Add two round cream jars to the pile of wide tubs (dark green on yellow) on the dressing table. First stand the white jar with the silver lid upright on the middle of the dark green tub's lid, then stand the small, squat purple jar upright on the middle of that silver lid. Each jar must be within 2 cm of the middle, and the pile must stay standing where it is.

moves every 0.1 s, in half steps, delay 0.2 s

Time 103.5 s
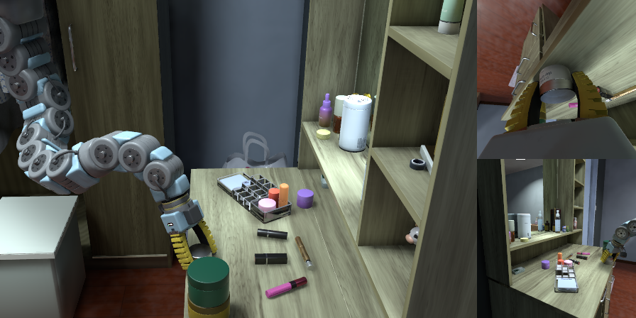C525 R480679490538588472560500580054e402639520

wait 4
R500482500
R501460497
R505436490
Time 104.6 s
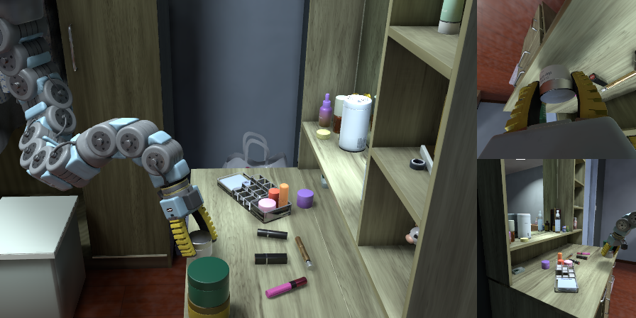C525 R480667489538588472560500580054e404631517

R516424430
R518442419
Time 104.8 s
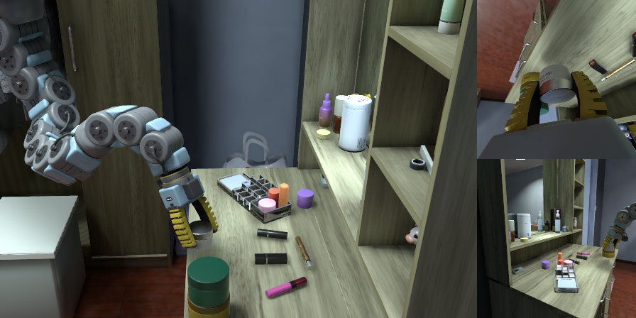C525 R482655481538588473559499580054e410621512

R518464412
R518486417
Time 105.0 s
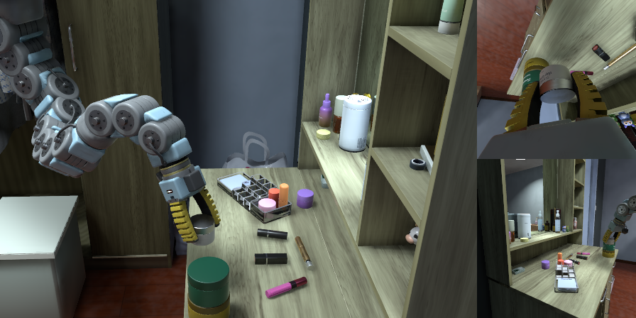C525 R483649475538589473559499580054e412618511

R515502428
R509512449
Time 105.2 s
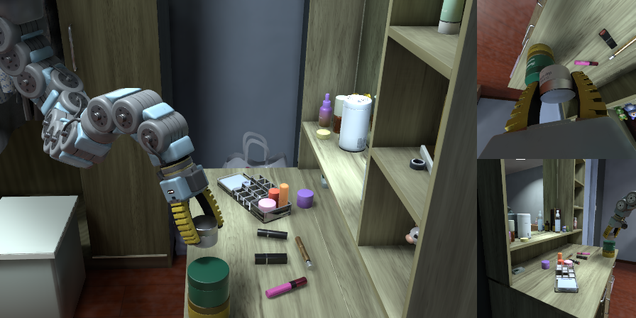C525 R485645465538589474559499581054e418613510

R506514467
R503514482
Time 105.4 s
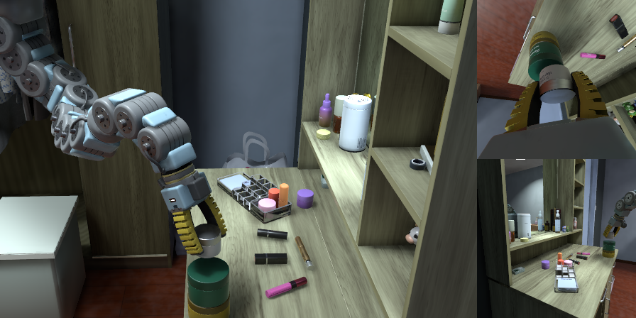C525 R487645457538589474559499581054e423610509

hold
hold
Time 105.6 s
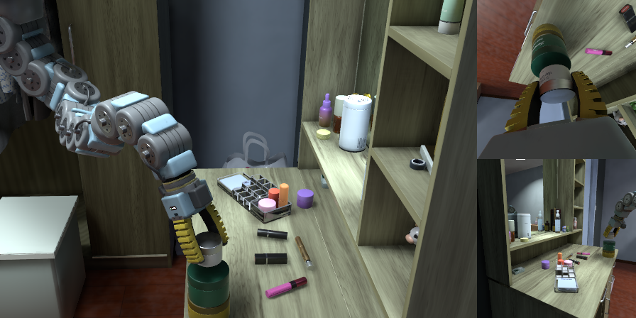C525 R487646453538589473560499580054e425610508

hold
hold
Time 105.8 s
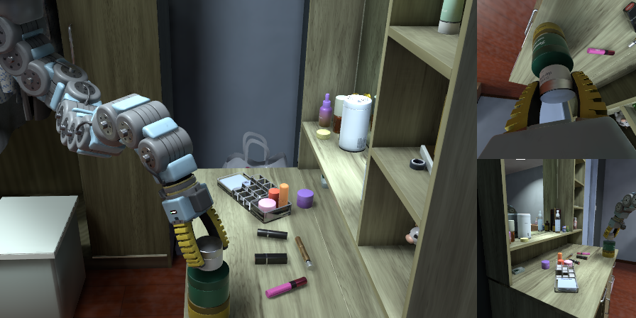C525 R487647452538588473560500580054e426610508

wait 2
R501498497
hold
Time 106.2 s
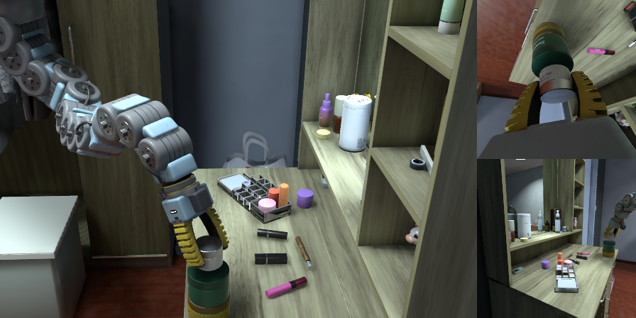C525 R487647452538588472560500580054e426610508

hold
hold
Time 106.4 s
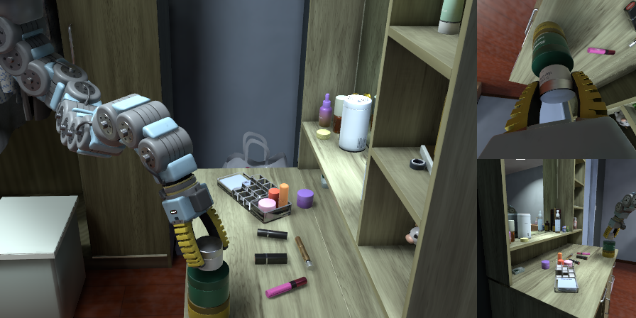C525 R488647452538588472560500580054e426610508

R500506500
R500514500
R498516501
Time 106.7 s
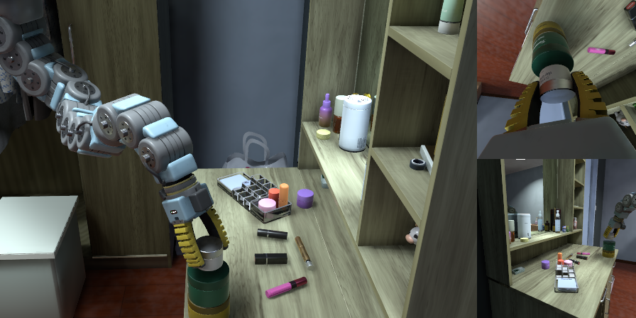C525 R488647452538588472560500580054e426610508

R498514501
R500512500
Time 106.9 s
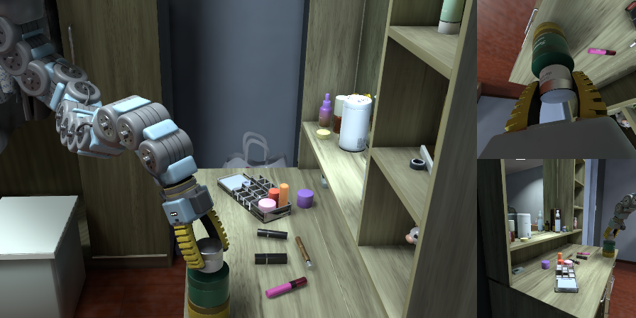C525 R488649452538588472560500580054e425611509

R500510500
hold
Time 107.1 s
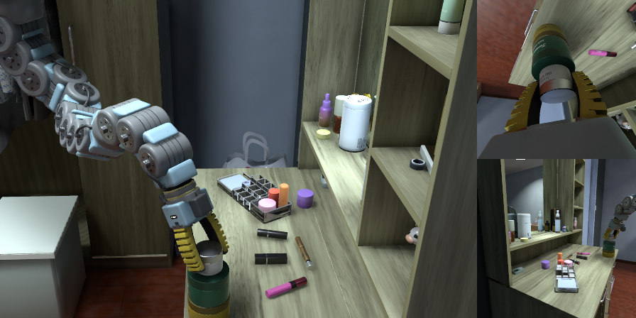C525 R487651452538588472560500580054e425612509

hold
R500500500
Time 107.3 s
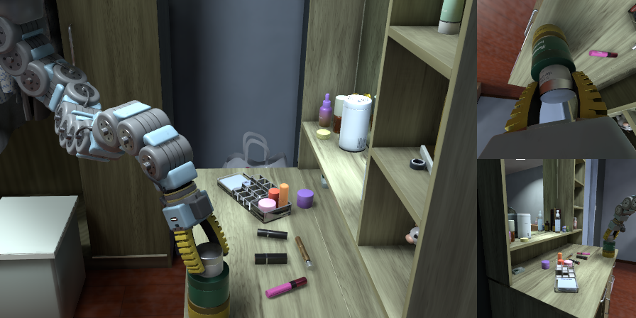C525 R488651452538588472560500580054e425613509

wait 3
R500500500500500500526
hold
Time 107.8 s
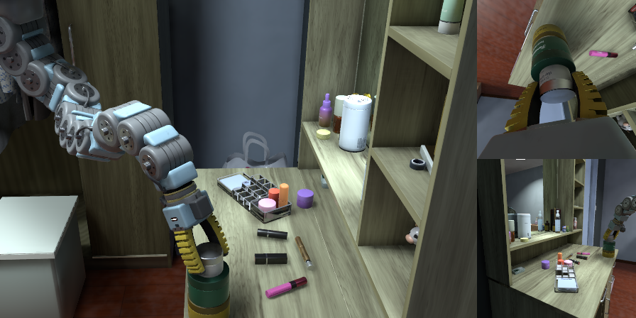C525 R488651452538588472560500580054e425613509

hold
hold
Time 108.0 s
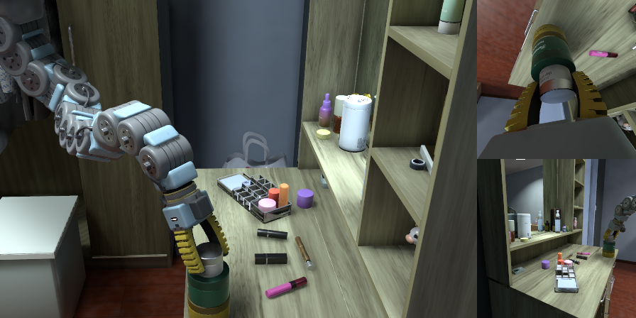C525 R488651452538588472560500580067e425613509

R497492503
R488474508
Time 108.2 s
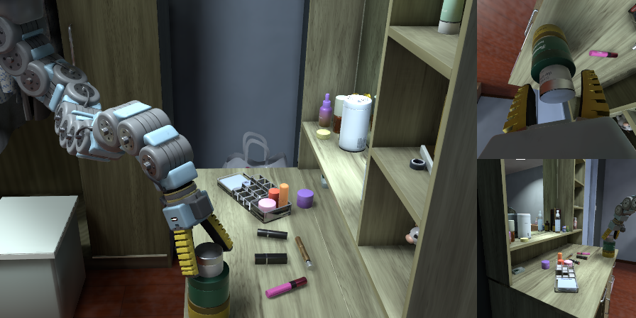C525 R488651452538588472560500580080e425613509

R483456520
R487446540
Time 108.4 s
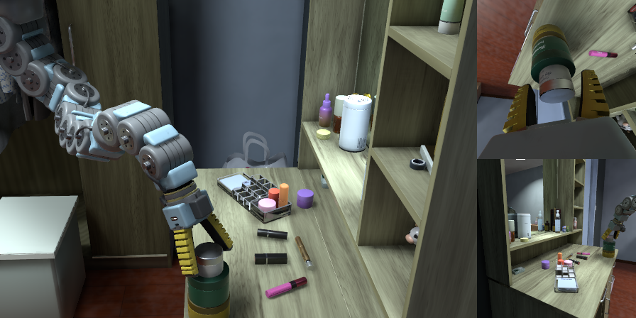C525 R487650453538588472560500580080e425612509

R501450563503494501500
R527470578503486501500
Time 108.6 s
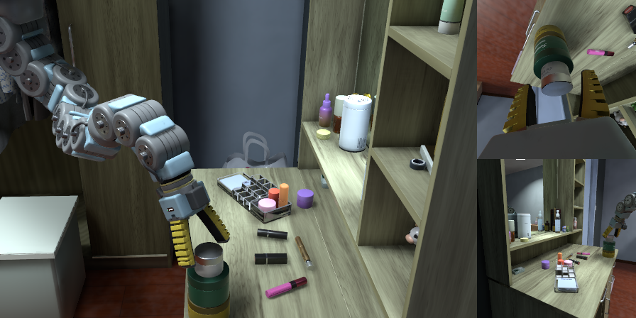C525 R485644456538588472560500580080e421610509

R545492589502478499500e513496527
R553506594502472499500e519500532
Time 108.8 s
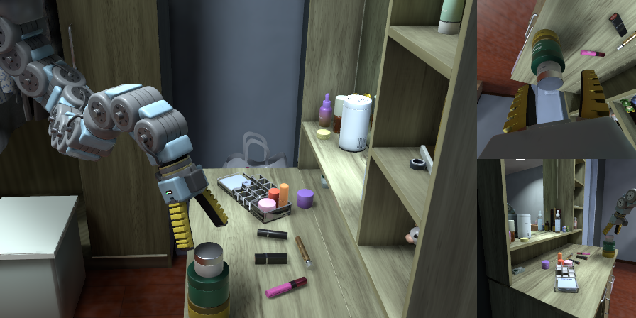C525 R486639463538588473558500582080e421609510

R552514592501470502500
R551516589500470500500
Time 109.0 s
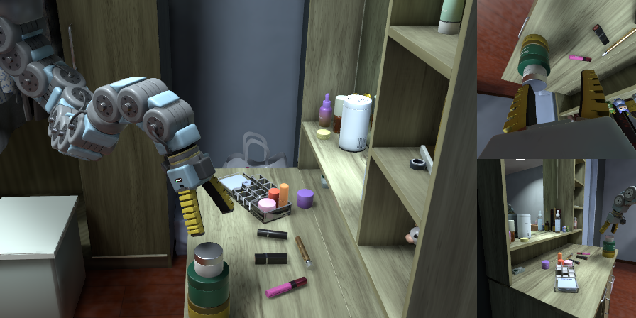C525 R492639474541588477549500587080e422609514

R552518591502468499500e522512531
R550520591502468499500e525508534
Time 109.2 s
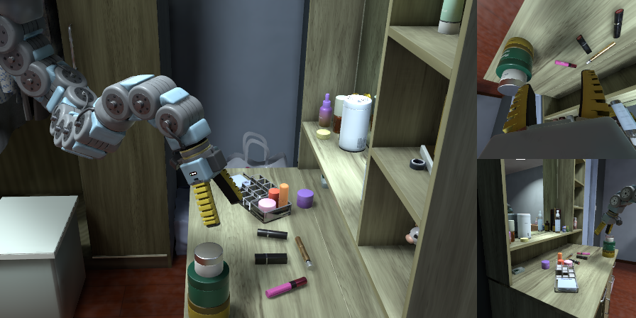C525 R497640483543588481539501592080e425612517

R551520589500470500500
R549520587500470500500
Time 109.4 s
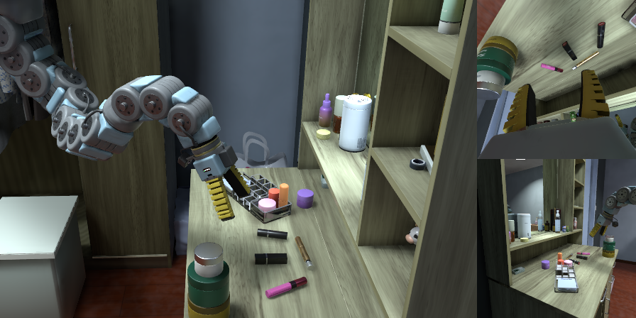C525 R503643494545588487528500596080e428612521

R550520591502468499500
R549520589502468499500
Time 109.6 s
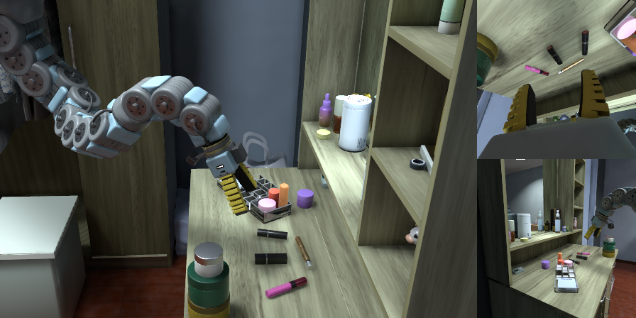C525 R509645503546589492516500599080e432615525

R551520589500470500500
R549520589500470500500
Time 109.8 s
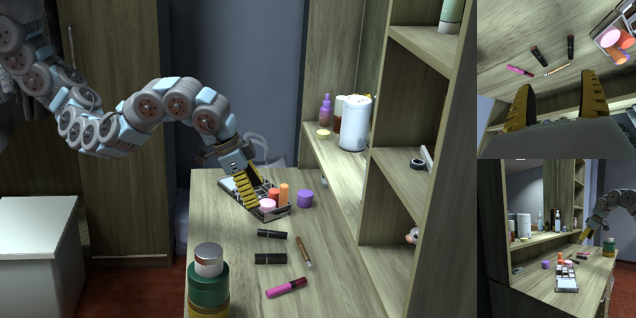C525 R514648514546589498504500600080e437617529

R549522587500470500500
R549524587500470500500
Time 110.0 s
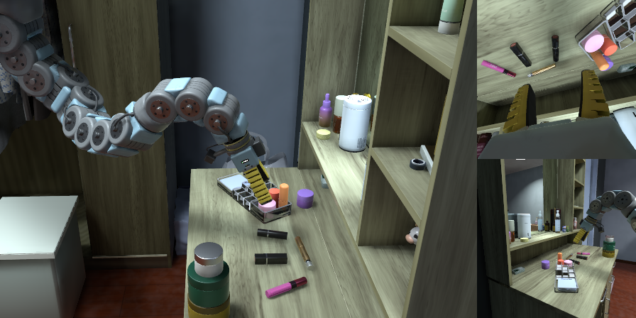C525 R519649521546589502495500600080e439617532

R547524588500470500500
R549524587499472498500
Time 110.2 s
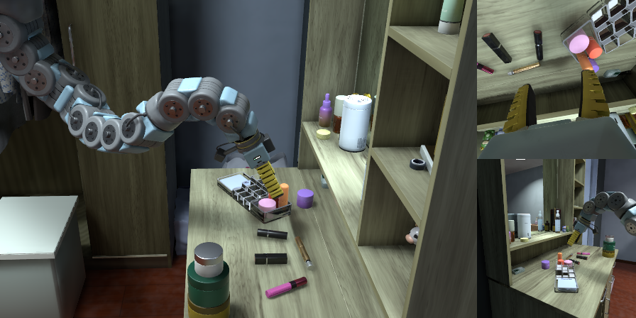C525 R525651531546589508483500599080e445618537

R549528581499476498500
R545532568500486500500
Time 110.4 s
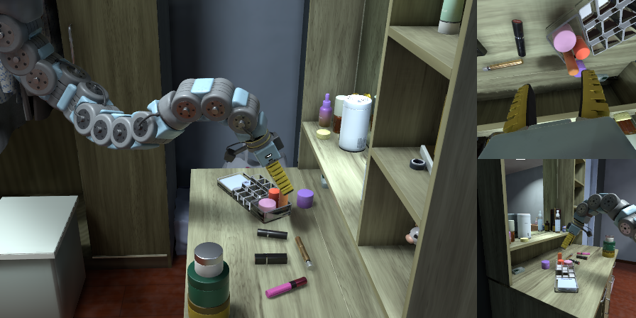C525 R530654541544589513472500596080e450619543

R537534551
R527540531500500500500
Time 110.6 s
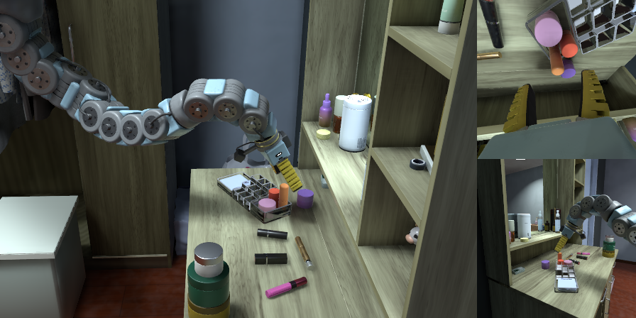C525 R537658552543589518461500592080e457619552

R518532517499500498500
R509516503
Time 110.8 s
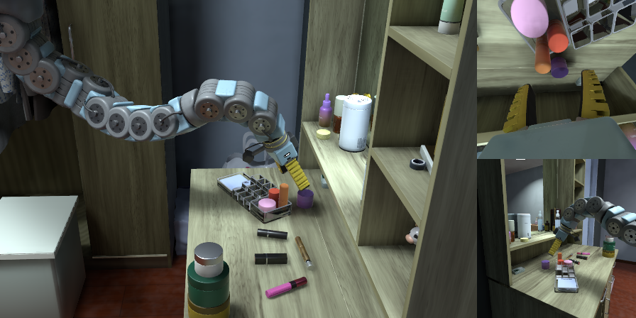C525 R540661556542589519460499592080e459619555

hold
hold
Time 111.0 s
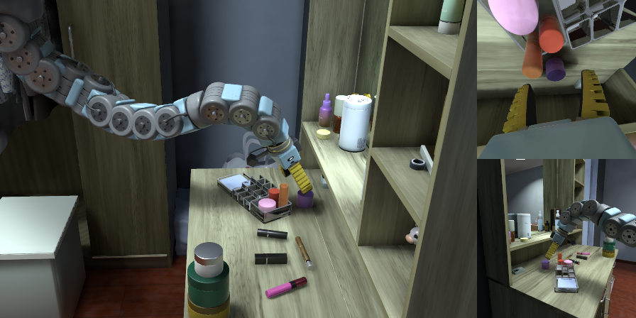C525 R542665559542589519460500591080e460620557

hold
R511520503499500504500
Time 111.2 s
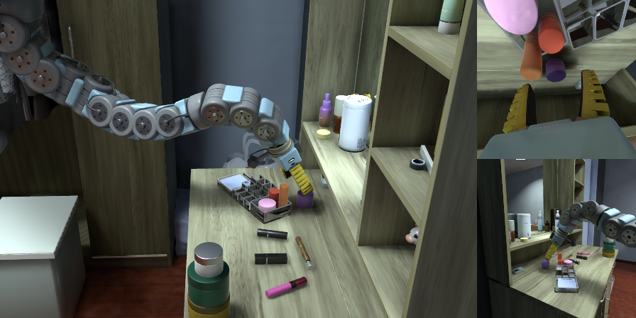C525 R543666558543589519460500592080e460621557

R521542508496500508500e530476537
R530544514495502506500e536474541
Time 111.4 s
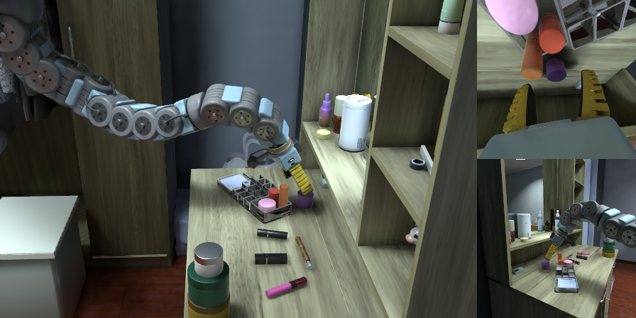C525 R543666558543588519460500592080e460621557

R523546514497502505500
R519536507497500503500
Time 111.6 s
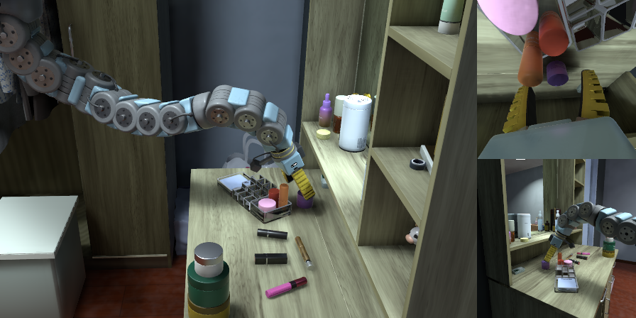C525 R546672560539590518460500592080e466617563

R514526506
R508512504
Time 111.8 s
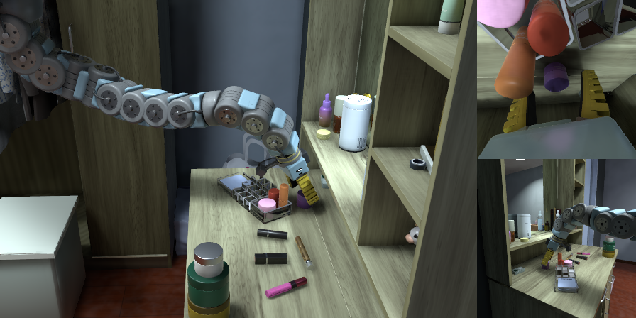C525 R548677560537591517460499592080e469614565

hold
hold
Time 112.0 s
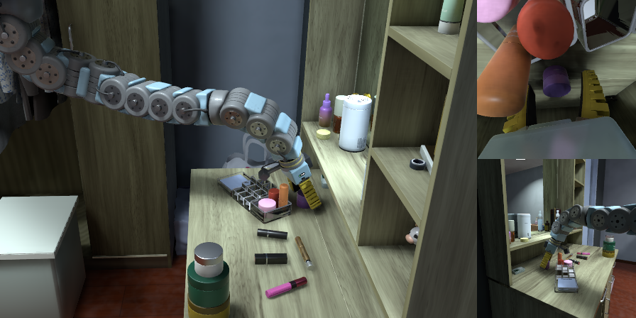C525 R550679561537591517460499592080e470613565

R501502502500500500460
R503502501500500500460
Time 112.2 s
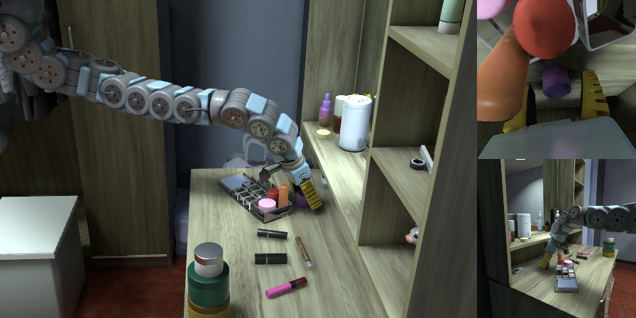C525 R550679561537591516460500592080e470613565

R502500499500500500460
R500500500500500500460
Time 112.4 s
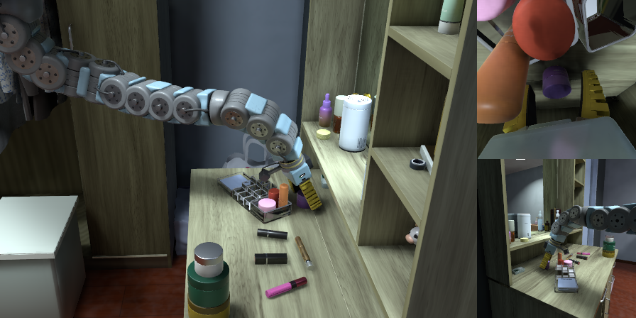C525 R550679561537591516460500592072e471613565

R500500500500500500460
R500502500500500500490
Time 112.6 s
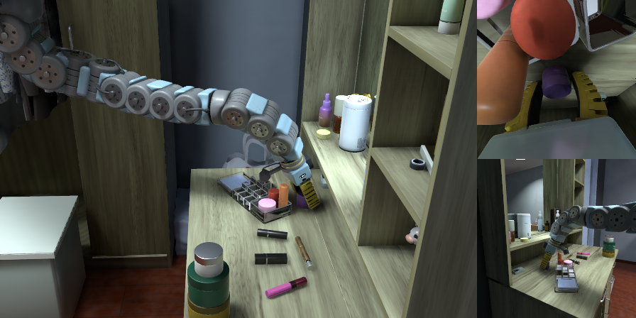C525 R550679561537591516460500592045e471613565

R500502500500500500490
R498502501500500500490
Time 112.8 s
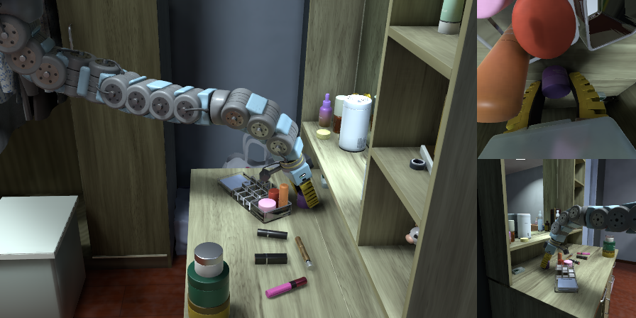C525 R550679561537591516460500592043e471613565

hold
hold
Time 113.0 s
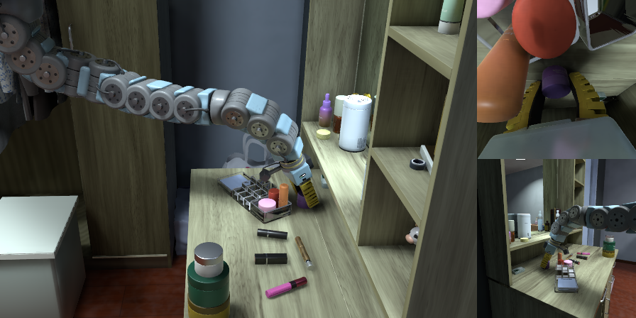C525 R550679561537591516460500592043e471613565

hold
hold
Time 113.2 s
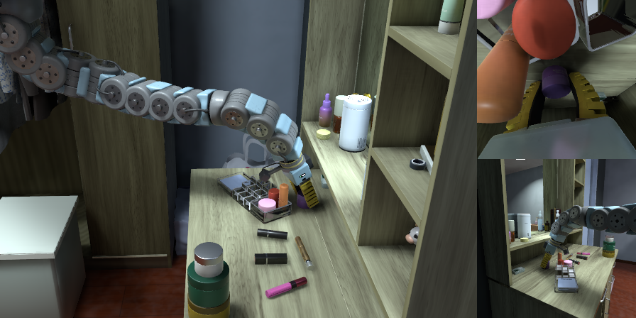C525 R550679561537591516460500592043e470614566

R493484498
R486464494
R478438490
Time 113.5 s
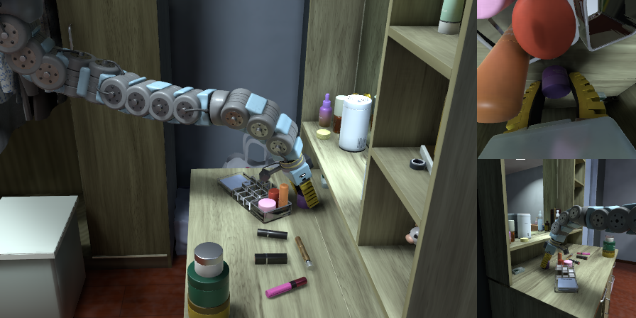C525 R550679561537591516460500592043e470614566

R477420488
R477408488
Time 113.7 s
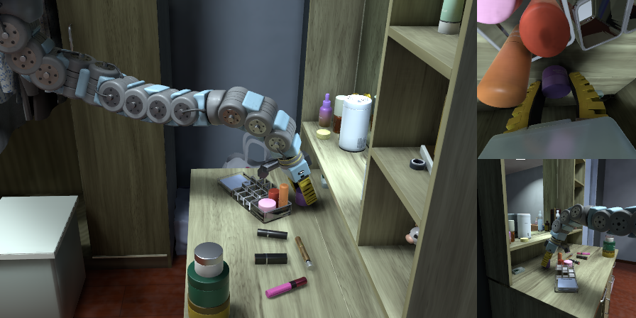C525 R547674560538591516461500592043e467615564

R482398489503500501500
R483394485503504501500e495440485
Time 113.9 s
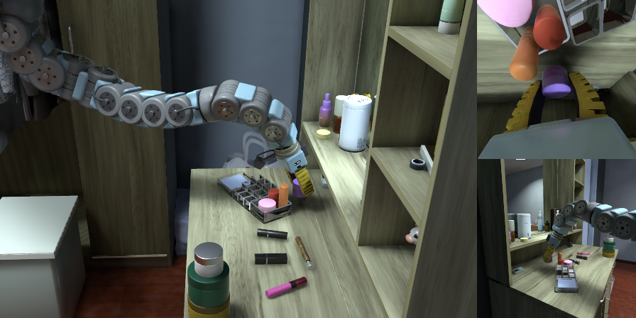C525 R544664559538591515461501592043e464613562

R479400475501510502500e496440487
R471416455501518502500e481454474
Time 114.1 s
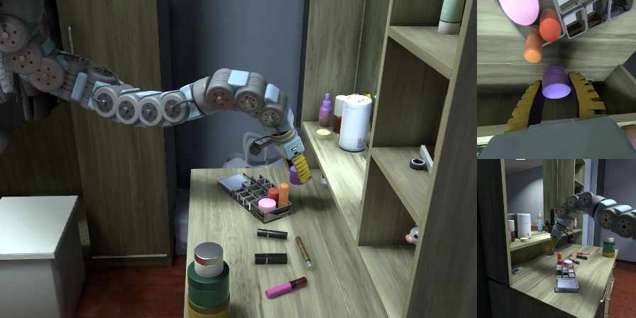C525 R542653558538591515461501592043e464608560

R461438430501524502500e473470460
R456464413503526501500e465482450
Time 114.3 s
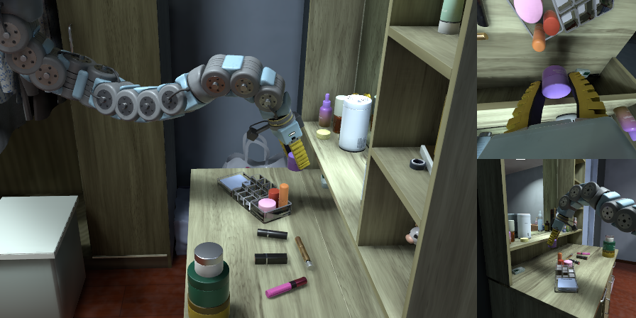C525 R540645556539591514464501593043e463605559

R454482408502526499500e461492449
R453490404500528500500e461498449
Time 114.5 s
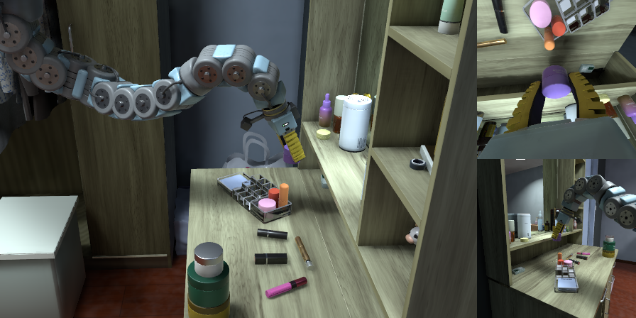C525 R536638548540591511473501596043e460602555

R453492404499528503500
R455492405501528502500
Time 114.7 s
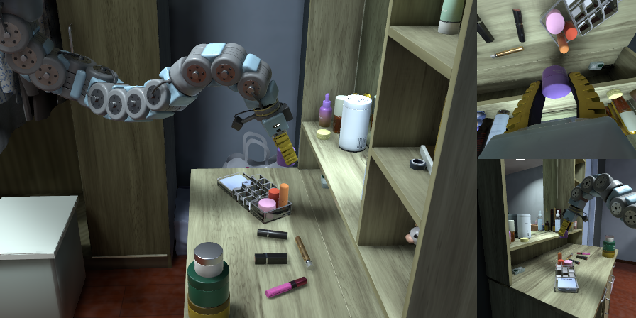C525 R531636538541591507483500599043e455601549

R455494405500528500500
R453494404500528500500
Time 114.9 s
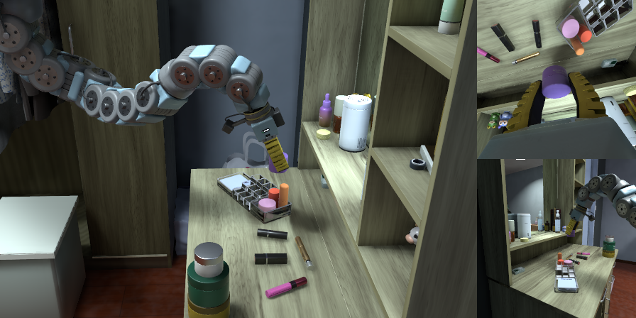C525 R524635525541591502496500600043e449600541

R453494404500528500500e470498451
R453494406498526501500
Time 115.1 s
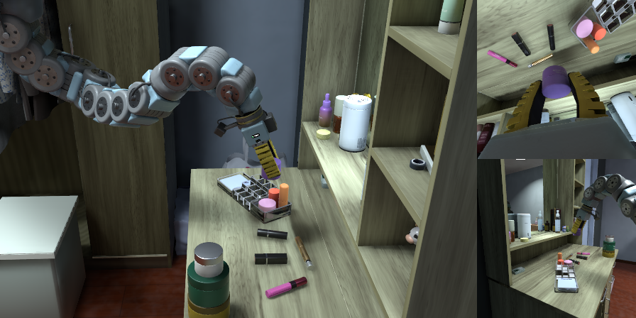C525 R519634514541591497507500600043e445600536

R453494406498526501500
R454494408500528500500
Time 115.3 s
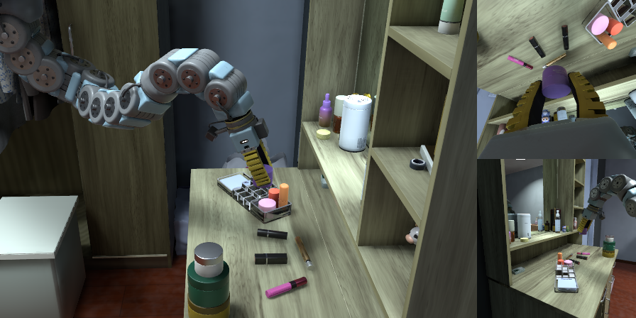C525 R515633506541591494515499599043e443600533

R453492404500528500500
R453492404498528501500
